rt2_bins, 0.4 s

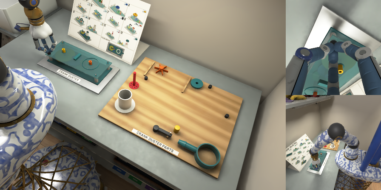R 397 194 81, 1 1 -100, 100 2 1, 1, tips 0 -7 146, 8 5 147, -8 5 146. Base. Camera -101 -532 785, 56 24 -79, 48 -87 7

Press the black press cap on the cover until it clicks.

0 129 124 138 128 128 128 255 128 124 129 131 130 129 125 130 129 128 128 128
